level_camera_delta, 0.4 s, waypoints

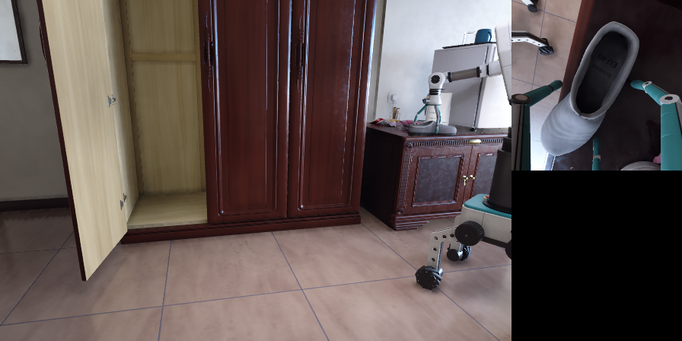R 1043 295 1976, 0 100 0, 4 0 100, 153, tips 0 -83 199, 72 41 200, -72 41 200. Base. Camera 906, 0 27 96, 100 0 0

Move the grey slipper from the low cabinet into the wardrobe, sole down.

R497504500500499500501t500500500i500500500m500500500 B500500500
